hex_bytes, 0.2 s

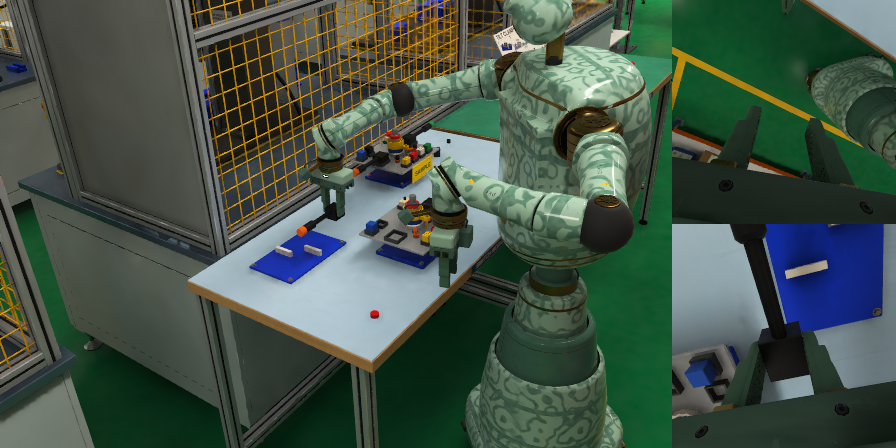R -67 858 1627, -2 100 0, -79 -2 62, 35. L 172 780 1168, 0 100 0, 38 0 92, 43. Base. Camera 990, -3 49 87, 100 7 0

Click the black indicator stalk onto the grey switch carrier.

79E57A763800800800FEF8008008008008008009BB800800800
